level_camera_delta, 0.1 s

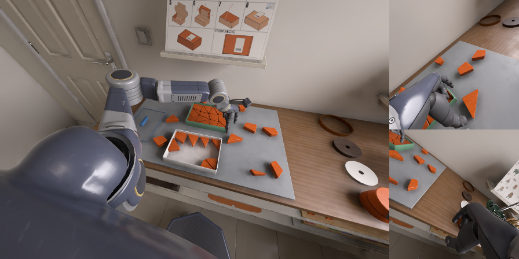R 506 406 17, 0 100 0, 38 0 93, 21, tips 15 21 124, 15 72 126, 6 44 74, -10 40 66, -22 39 59. L 181 478 425, 12 96 -26, -59 -15 -80, 51, tips 15 -1 125, 15 -92 125, 7 -44 74, -10 -40 66, -21 -39 59. Base. Head 32 50. Camera 577, 0 77 64, 100 0 0

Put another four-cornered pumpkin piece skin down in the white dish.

R500500500500500500499t500500500i500501499m500499500r500500500l500500500 L554500505504482497500t500500500i500500500m500500500r500500500l500500500 B500500500 E500500
